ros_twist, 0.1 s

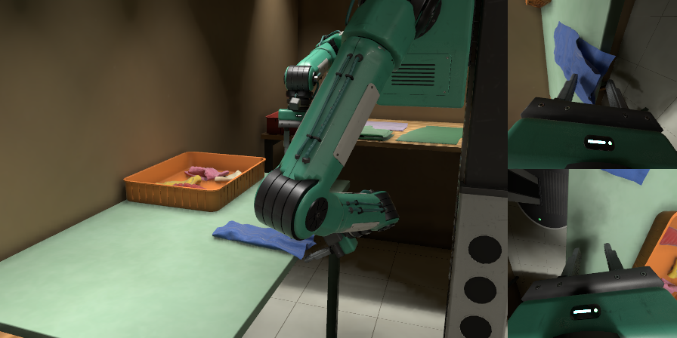R 368 -129 173, 1 9 -100, 94 34 4, 46. L 277 118 1, 84 0 -54, -54 -1 -84, 56. Base. Camera -26 1189 489, 36 -90 -26, -93 -37 -1

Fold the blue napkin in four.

right_twist: {linear: {x: 0.000, y: 0.000, z: 0.000}, angular: {x: 0.00, y: 0.00, z: 0.00}}
right_gripper: {position: 0.046}
left_twist: {linear: {x: -0.002, y: -0.002, z: 0.032}, angular: {x: 0.00, y: 0.00, z: 0.00}}
left_gripper: {position: 0.052}
cmd_vel: {linear: {x: 0.000, y: 0.000}, angular: {z: 0.00}}
